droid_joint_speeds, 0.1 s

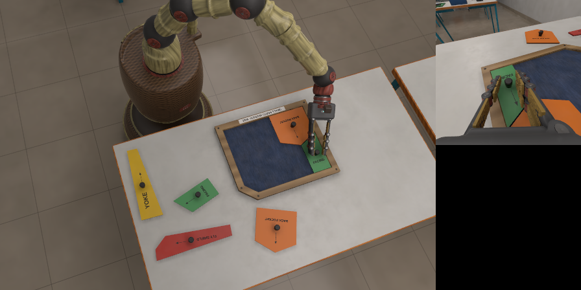R joints -37 31 23 79 106 -55 123, 747 261 44, 69 -48 -55, -57 -82 0, 36. Torso joints 24. Base. Camera 896 -401 1346, -27 25 -93, 57 82 6

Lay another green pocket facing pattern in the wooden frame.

[0.02, -0.11, -0.07, 0.02, 0.09, -0.03, -0.18, 0.68, 0.000, 0.000, 0.000, 0.00]
